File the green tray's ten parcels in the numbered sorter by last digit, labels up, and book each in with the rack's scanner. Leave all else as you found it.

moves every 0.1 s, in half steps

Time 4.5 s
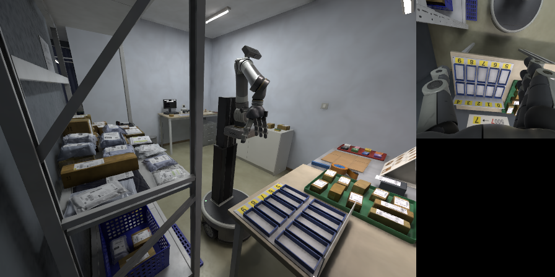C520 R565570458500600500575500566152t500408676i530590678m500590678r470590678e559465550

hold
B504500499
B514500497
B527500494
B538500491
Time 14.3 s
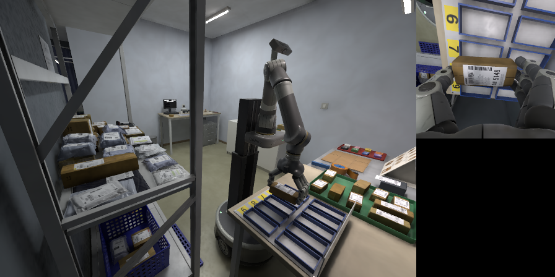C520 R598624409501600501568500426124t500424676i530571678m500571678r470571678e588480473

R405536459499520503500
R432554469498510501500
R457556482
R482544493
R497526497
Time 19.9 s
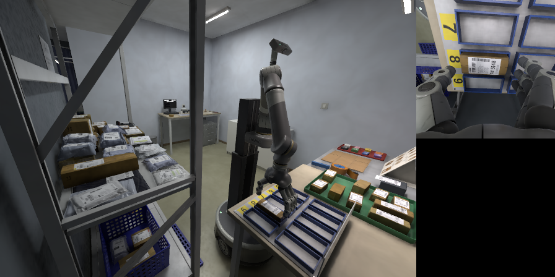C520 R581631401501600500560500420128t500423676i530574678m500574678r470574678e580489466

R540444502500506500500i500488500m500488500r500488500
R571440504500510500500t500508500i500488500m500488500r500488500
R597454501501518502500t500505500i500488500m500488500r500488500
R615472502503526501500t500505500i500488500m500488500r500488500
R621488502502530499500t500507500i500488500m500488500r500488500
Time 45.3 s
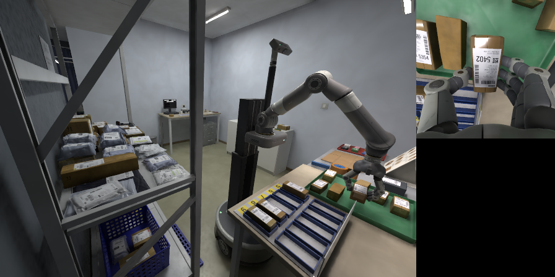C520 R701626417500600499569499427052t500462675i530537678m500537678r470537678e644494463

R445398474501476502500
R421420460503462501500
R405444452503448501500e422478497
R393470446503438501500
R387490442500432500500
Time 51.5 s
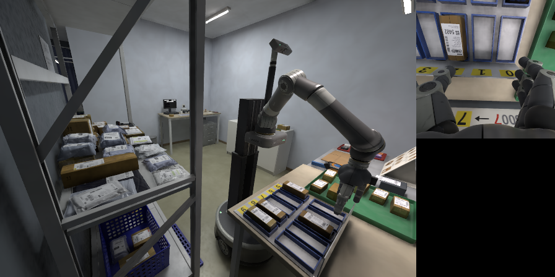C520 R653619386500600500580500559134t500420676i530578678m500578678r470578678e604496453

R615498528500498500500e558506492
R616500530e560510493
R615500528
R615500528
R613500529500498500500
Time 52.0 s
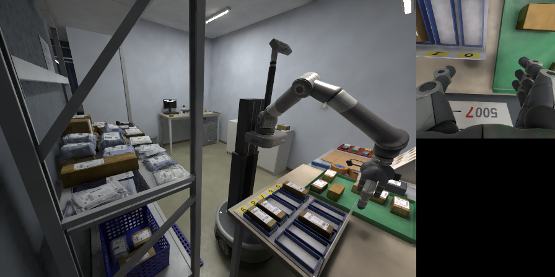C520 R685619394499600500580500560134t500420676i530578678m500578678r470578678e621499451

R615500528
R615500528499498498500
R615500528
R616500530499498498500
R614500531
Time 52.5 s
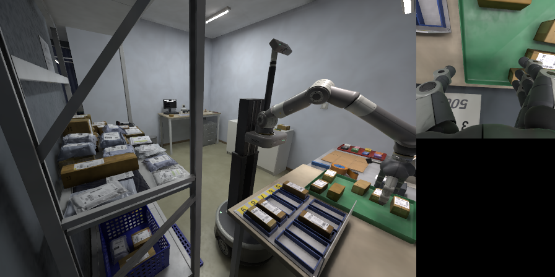C520 R718619402499600500579500561134t500420676i530578678m500578678r470578678e642506452

R615500528499498498500
R614502526
R612506527500498500500e578560514
R611518530
R603532527
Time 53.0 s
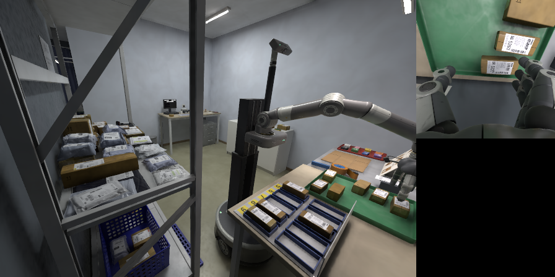C520 R749622410499600501578500562134t500420676i530578678m500578678r470578678e665522456

R581546519
R554556513
R526550504
R511534500
R502516499
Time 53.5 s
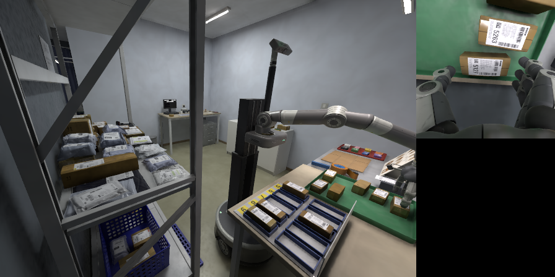C520 R760634413499600501578500562134t500420676i530578678m500578678r470578678e678539460

hold
hold
hold
R499512498
R499526498499500498500
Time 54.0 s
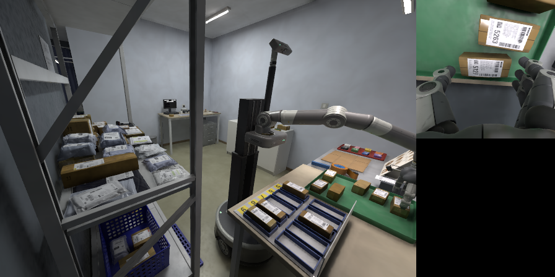C520 R759636413500600500578500562134t500420676i530578678m500578678r470578678e677539460

R500534500
R500534500
R498530501
R499520498
R499510498
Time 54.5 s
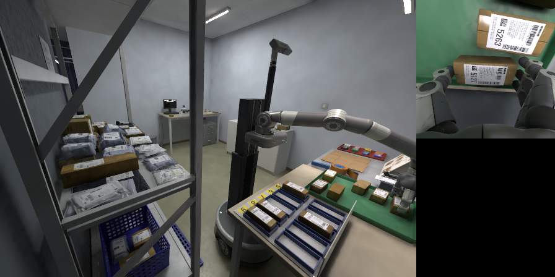C520 R759644413500600500578500562134t500420676i530578678m500578678r470578678e678543459

hold
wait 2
Rt500503500i500496500m500496500r500496500
Rt500511500i500489500m500489500r500489500
Rt500503501i500498501m500498501r500498501
Rt500497500i500498500m500499500r500498500
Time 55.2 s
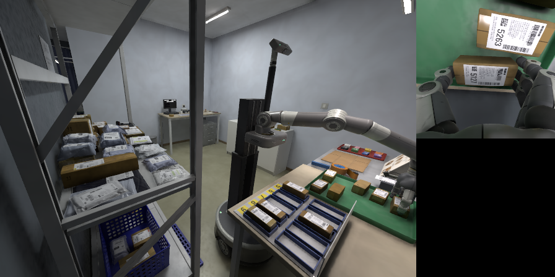C520 R759644413500600500578500562125t500424676i530572678m500572678r470572678e678544459

Rt500502501i500498500m500497500r500498500
Rt500510502i500493501m500493501r500493501
Rt500517502i500491501m500490501r500491501
Rt500516502
R500496500t500517502i500490501m500490501r500490501
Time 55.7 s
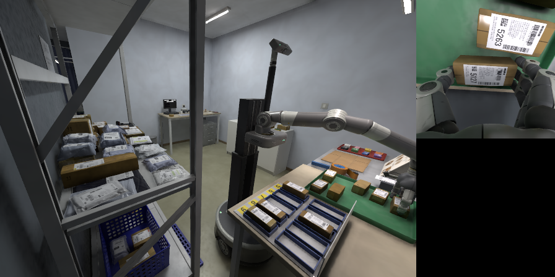C520 R759644413500600500578500562122t500425677i530570678m500571678r470570678e678544459

R498478501m500490501
R494454501
R480424500m500490501
R465404500500502500500
R437406501500510500500e436400484
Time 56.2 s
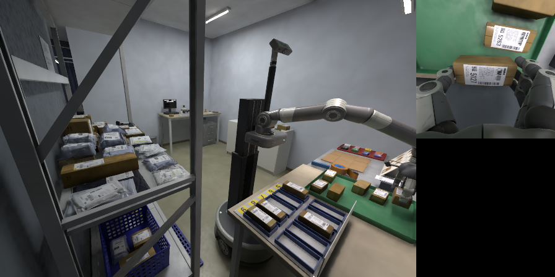C520 R755628413501600499578500562121t500426677i530570678m500570678r470570678e672529458

R411424502503518501500
R389452501503526501500
R376476502501532502500
R373490503501534502500
R372496502503538501500
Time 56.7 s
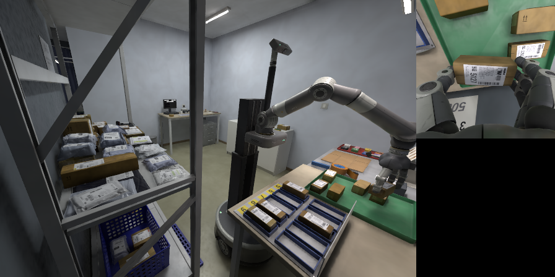C520 R722617413501600499593500537121t500426677i530570678m500570678r470570678e648503457

R372498502503540501500
R372500502503542501500
R373500503503544501500
R374500501501544502500
R374498501501546502500
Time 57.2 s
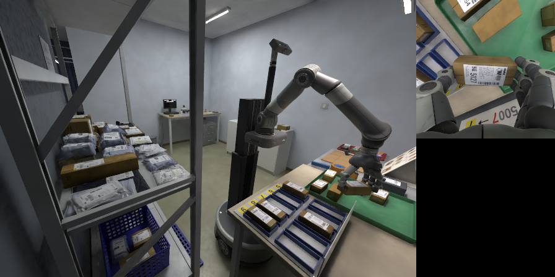C520 R686617413501600499600499495121t500426677i530570678m500570678r470570678e628487463

R372498502503546501500
R372500502503546501500
R374500501501544502500e447474528
R374500503501544502500
R374500503501542502500
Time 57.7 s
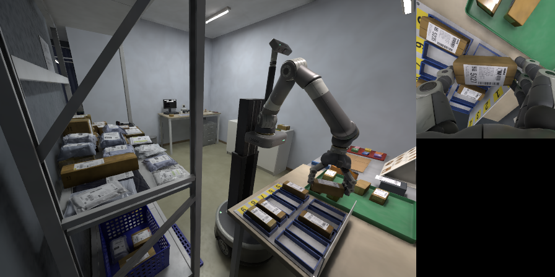C520 R650617414500600500588499452121t500426677i530570678m500570678r470570678e612478472

R374498501501540502500
R374500501501538502500
R374502503501536502500
R374506501500532500500
R378522501500528500500
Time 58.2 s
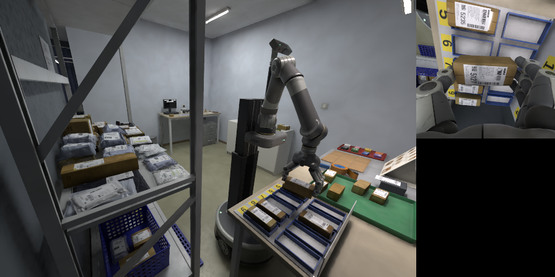C520 R615618414501600499567499425121t500426677i530570678m500570678r470570678e601475478

R387540501501524502500
R414560503501514502500
R445570500
R472560501
R491542500
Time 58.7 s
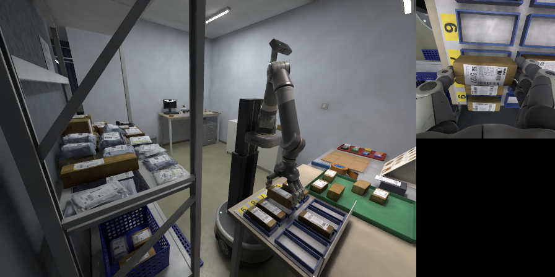C520 R597633414500600500559500420121t500426677i530570678m500570678r470570678e592482470

R500520500
hold
hold
R500500500
hold
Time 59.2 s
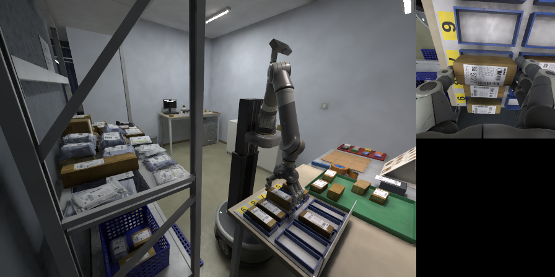C520 R597636414500600500560500420121t500426677i530570678m500570678r470570678e592483468

R502504499
R504514498
R504522498
R502526499
R500522500
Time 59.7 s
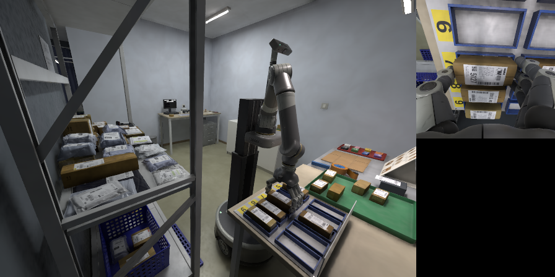C520 R598641414500600500560500420121t500426677i530570678m500570678r470570678e592486465

R500518500
R500512500
hold
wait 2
Rt500509501i500495501m500494501r500495501
Rt500501500i500499500m500499500r500499500
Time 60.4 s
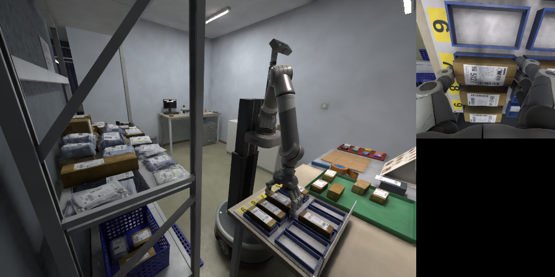C520 R598643414500600500560500420122t500425677i530570678m500570678r470570679e592488463

Rt500499500i500501500m500501500r500501500
Rt500498500i500503500m500503500r500503500
Rt500497500i500504500m500504500r500504500
Rt500496500i500505500m500505500r500505500
Rt500497500i500504500m500504500r500504500
Rt500499500r500503500
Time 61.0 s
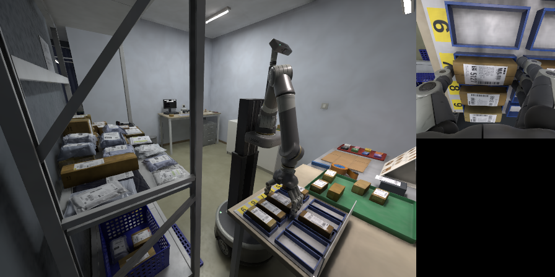C520 R598643414500600500560500420134t500419676i530576678m500576678r470576679e592488463

hold
Rt500501500
R500492500
R500472500
R501460502
R501460502
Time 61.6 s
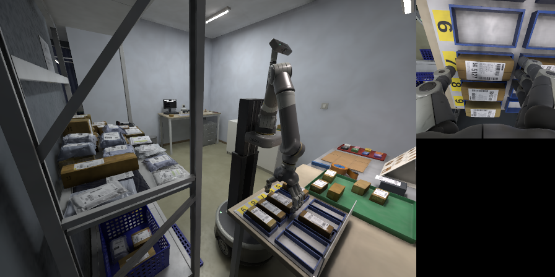C520 R598638414500600499560500420133t500420676i530577678m500577678r470577679e592485466

R500472500e491486519
R499488498e491496508
R497498499502500499500e496500502
hold
hold
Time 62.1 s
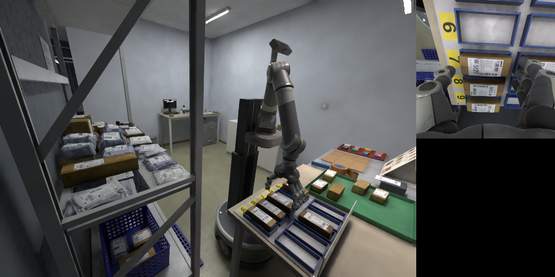C520 R598634414500600500560500420133t500420676i530577678m500577678r470577679e591483469

R517496510t500508500i500494500m500493500r500494500
R538492523t500512500i500489500m500489500r500489500
R567494538i500489500m500489500
R588496551500498500500t500508500i500489500m500489500r500489500
R600498559t500505500i500489500m500489500r500489500
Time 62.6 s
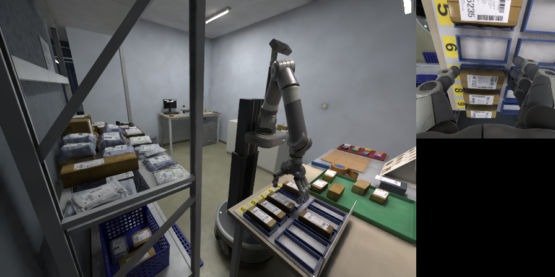C520 R609633420500600500560500420113t500430676i530566678m500566678r470567678e599479472

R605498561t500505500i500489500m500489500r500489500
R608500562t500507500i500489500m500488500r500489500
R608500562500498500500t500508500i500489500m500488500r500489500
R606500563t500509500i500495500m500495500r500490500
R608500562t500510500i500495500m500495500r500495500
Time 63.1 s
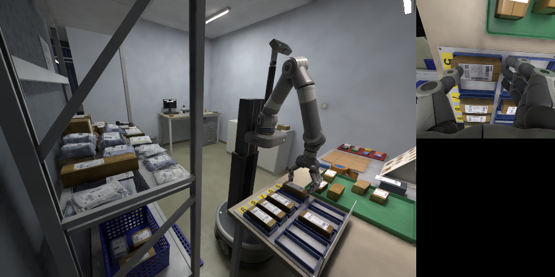C520 R638633437499600499561500421088t500438676i530550678m500549678r470551678e618475477

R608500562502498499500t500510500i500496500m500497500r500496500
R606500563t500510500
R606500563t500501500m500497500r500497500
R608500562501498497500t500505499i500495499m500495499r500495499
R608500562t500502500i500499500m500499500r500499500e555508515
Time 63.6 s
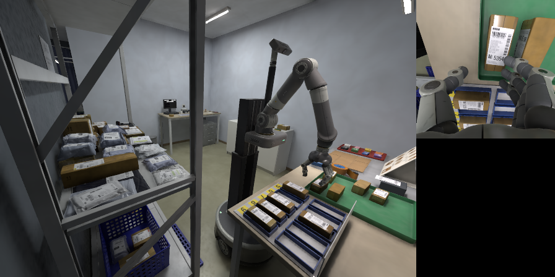C520 R669633455499600500562500421074t500449676i530546678m500546678r470545678e636475484

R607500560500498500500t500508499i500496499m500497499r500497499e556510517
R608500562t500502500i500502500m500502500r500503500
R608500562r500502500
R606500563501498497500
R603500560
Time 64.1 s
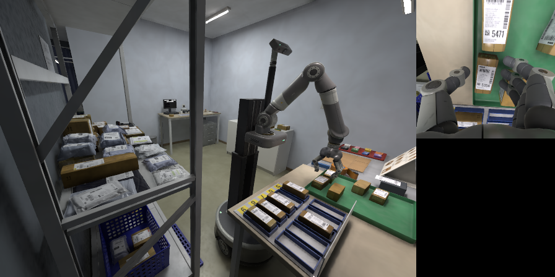C520 R702633474499600500563500422069t500453676i530545678m500545678r470545678e653479490

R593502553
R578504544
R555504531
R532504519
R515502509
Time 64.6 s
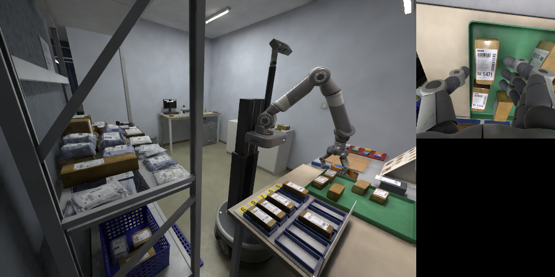C520 R721634485500600500563500423069t500453676i530545678m500545678r470545678e664484495

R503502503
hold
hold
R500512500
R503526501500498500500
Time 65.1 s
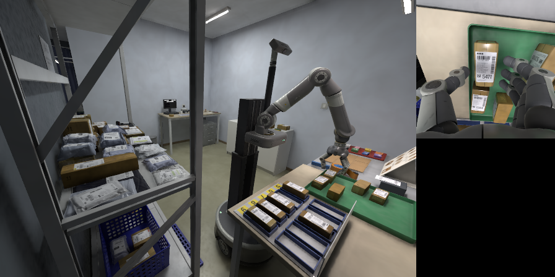C520 R721635486500600500563500423069t500453676i530545678m500545678r470545678e665485494

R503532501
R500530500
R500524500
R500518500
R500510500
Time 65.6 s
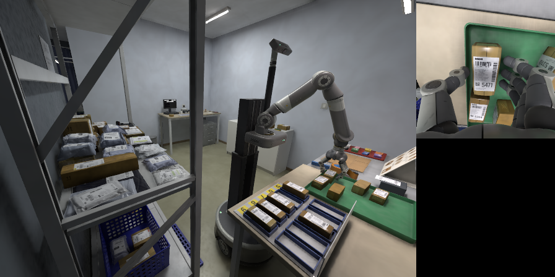C520 R722642486500600500564500423069t500453676i530545678m500545678r470545678e670489493

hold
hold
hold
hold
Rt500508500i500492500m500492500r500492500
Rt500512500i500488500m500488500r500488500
